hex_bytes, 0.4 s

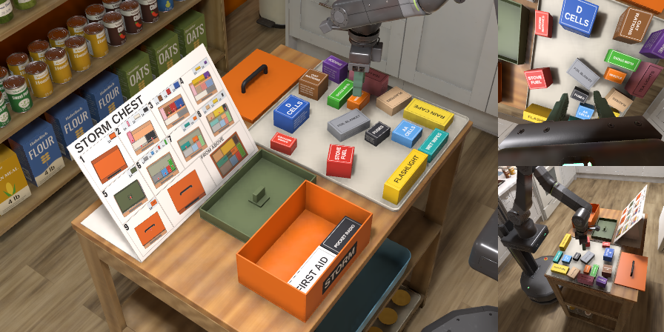R 218 1064 1310, -2 100 -6, 24 7 97, 48. Camera 1215, -3 71 70, 100 4 0

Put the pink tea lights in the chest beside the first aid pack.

7C4CA57EE78281FAC5909
